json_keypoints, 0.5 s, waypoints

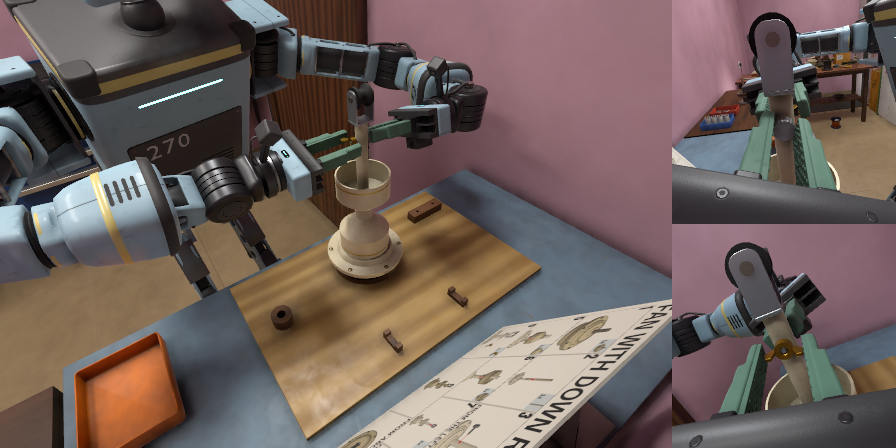R 492 113 305, 23 97 1, 96 -23 -16, 32. L 503 162 307, -26 -97 5, -92 23 -33, 19. Base. Camera 854 -230 575, -58 48 -66, 69 72 -7
{"right": {"points": [464.3, -4.0, 303.9, 466.9, 118.7, 309.6, 517.3, 106.8, 301.2]}, "left": {"points": [534.3, 277.7, 301.1, 485.8, 166.2, 300.3, 521.2, 157.4, 313.0]}, "base": [0.0, 0.0, 0.000]}

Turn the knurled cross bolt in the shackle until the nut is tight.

{"right": {"points": [463.5, -4.2, 303.5, 484.4, 114.1, 311.8, 499.8, 110.5, 299.2]}, "left": {"points": [537.0, 276.7, 306.3, 500.7, 162.2, 291.9, 505.3, 161.0, 322.4]}, "base": [0.0, 0.2, 0.000]}
